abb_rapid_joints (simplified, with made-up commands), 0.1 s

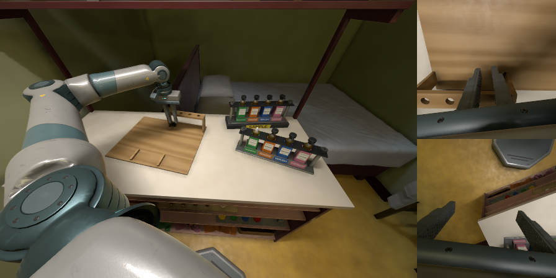R joints 118 58 -92 127 -65 98 -110, 438 -282 258, 0 0 -100, 0 100 0, 128. L joints 91 79 -88 104 -92 89 -127, 522 550 99, 8 2 -100, -48 88 -2, 22. Torso joints 685. Base. Head 34 44. Camera 122 47 554, 59 40 -70, 56 -83 0
T_ROB_R: MoveAbsJ [117.7,58.1,-92.2,127.0,-65.4,97.9,-109.6], v10, fine, tool0;
T_ROB_R: g_MoveTo 128.0;
T_ROB_L: MoveAbsJ [90.6,79.5,-87.7,104.1,-92.1,89.1,-126.5], v10, fine, tool0;
T_ROB_L: g_MoveTo 21.6;
Set_torso [685.3];
Set_base [0.0,0.0,0.0];
Set_head [34.0,44.1];

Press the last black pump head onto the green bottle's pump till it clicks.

T_ROB_L: MoveAbsJ [87.4,81.6,-88.7,99.1,-93.6,84.9,-141.3], v300, fine, tool0;
